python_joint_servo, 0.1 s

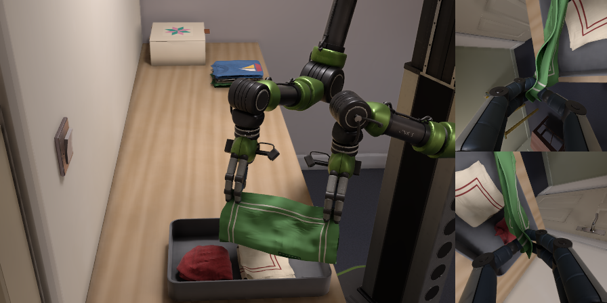R joints -22 13 96 2 -104 -21, 584 27 197, 51 49 -71, 52 49 71, 0, tips 0 -15 143, 12 -2 144, -12 -3 145. L joints -21 -13 124 -5 -110 63, 427 192 198, 51 49 -71, -52 -48 -71, 0, tips 0 12 144, 12 0 146, -12 -1 145. Torso joints 747. Base. Camera 1085 896 914, -42 -75 -51, -88 48 1
right.servo_j([-0.386, 0.228, 1.669, 0.034, -1.818, -0.363])
right.gripper.move(0.000)
right.move_thumb(0.000, -0.015, 0.143)
right.move_index(0.012, -0.002, 0.144)
right.move_middle(-0.012, -0.003, 0.145)
left.servo_j([-0.372, -0.221, 2.172, -0.088, -1.916, 1.100])
left.gripper.move(0.000)
left.move_thumb(0.000, 0.012, 0.144)
left.move_index(0.012, 0.000, 0.146)
left.move_middle(-0.012, -0.001, 0.145)
torso.move(0.747)
base.move(0.000, 0.000, 0.000)

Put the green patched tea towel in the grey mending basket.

right.servo_j([-0.355, 0.407, 1.405, 0.051, -1.743, -0.594])
right.move_thumb(0.000, 0.005, 0.134)
right.move_index(0.012, -0.017, 0.136)
right.move_middle(-0.012, -0.017, 0.136)
left.servo_j([-0.397, -0.105, 2.058, -0.093, -1.932, 1.318])
left.move_thumb(0.000, -0.010, 0.132)
left.move_index(0.012, 0.019, 0.135)
left.move_middle(-0.012, 0.015, 0.137)
